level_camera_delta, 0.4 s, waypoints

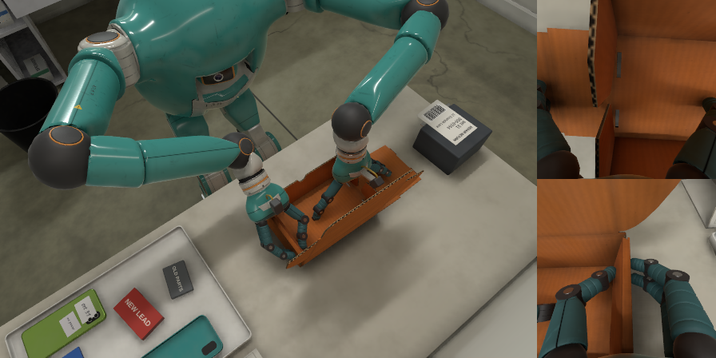R 14 756 277, 45 62 -64, -81 0 -58, 15, tips 0 -21 144, 12 11 144, -12 11 144. L 154 796 420, 12 98 -14, -82 2 -57, 126, tips 0 102 125, 12 -101 129, -12 -103 128. Base. Camera 794, -4 86 51, 100 5 0

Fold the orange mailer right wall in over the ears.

R494502494500501501486t500523490i500486494m500488495 L501511501502500499500t500498502i500499499m500506504 B500500500
